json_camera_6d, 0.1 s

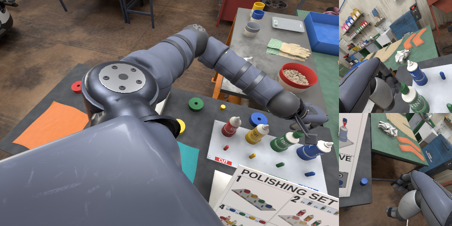R 593 497 307, 0 53 85, 79 -52 32, 46, tips 15 16 124, 21 77 125, 4 77 125, -12 78 122, -27 80 109. L 474 60 525, 34 53 77, -93 29 21, 0, tips 21 -44 80, 18 -45 123, 6 -43 74, -10 -40 66, -22 -39 60. Base. Head 65 58. Camera 1497, 0 -53 -85
{"right": {"position": [0.593, 0.497, 0.307], "rotation": [-0.610, -0.673, 0.417, 0.792, -0.518, 0.322], "gripper": 0.046, "thumb": [0.015, 0.016, 0.124], "index": [0.021, 0.077, 0.125], "middle": [0.004, 0.077, 0.125], "ring": [-0.012, 0.078, 0.122], "little": [-0.027, 0.080, 0.109]}, "left": {"position": [0.474, 0.060, 0.525], "rotation": [0.117, 0.793, -0.598, -0.933, 0.293, 0.207], "gripper": 0.000, "thumb": [0.021, -0.044, 0.080], "index": [0.018, -0.045, 0.123], "middle": [0.006, -0.043, 0.074], "ring": [-0.010, -0.040, 0.066], "little": [-0.022, -0.039, 0.060]}, "base": [0.000, 0.000, 0.000], "head": [1.135, 1.013]}

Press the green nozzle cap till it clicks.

{"right": {"position": [0.592, 0.497, 0.307], "rotation": [-0.610, -0.673, 0.418, 0.792, -0.518, 0.322], "gripper": 0.046, "thumb": [0.015, 0.016, 0.124], "index": [0.021, 0.078, 0.125], "middle": [0.004, 0.077, 0.125], "ring": [-0.012, 0.078, 0.122], "little": [-0.027, 0.080, 0.109]}, "left": {"position": [0.470, 0.045, 0.507], "rotation": [0.127, 0.793, -0.596, -0.938, 0.292, 0.189], "gripper": 0.000, "thumb": [0.021, -0.044, 0.081], "index": [0.018, -0.047, 0.124], "middle": [0.006, -0.043, 0.074], "ring": [-0.010, -0.040, 0.066], "little": [-0.022, -0.039, 0.060]}, "base": [0.000, 0.000, 0.000], "head": [1.135, 1.013]}
